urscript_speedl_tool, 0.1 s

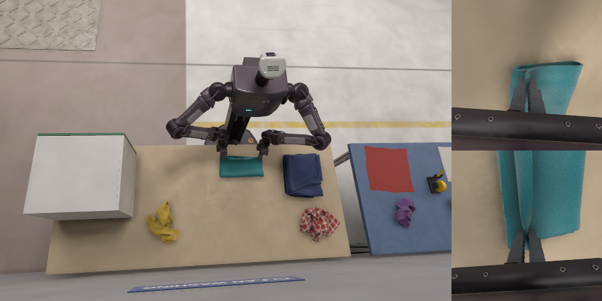R 176 1825 589, 11 90 -42, 4 -42 -91, 6. L 435 1824 602, -6 90 -42, 4 -42 -91, 4. Base. Camera 2686, 10 94 33, 99 -10 0

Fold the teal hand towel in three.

speedl(in_tool([0.002, -0.017, -0.002, 0.00, 0.00, 0.00]), a=5) # right
rq_move(217) # right
speedl(in_tool([-0.002, -0.020, -0.004, 0.03, 0.00, 0.00]), a=5) # left
rq_move(217) # left
set_base([0.000, 0.000, 0.00])
